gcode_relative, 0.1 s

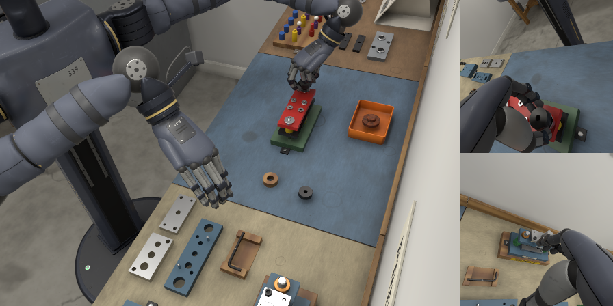R 573 37 312, 0 0 -100, 100 0 0, 96, tips 15 -12 123, 21 106 124, 4 106 125, -13 107 122, -28 104 102. L 392 535 117, 1 -1 -100, 38 93 0, 35, tips 17 -21 125, 24 -71 125, 7 -71 125, -10 -43 56, -22 -42 51. Camera 1002 -218 915, -54 40 -74, 68 73 -10

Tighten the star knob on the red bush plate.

T2 G91 G1 X0.0 Y0.0 Z0.0 A0.0 B0.0 C0.0 S39.6
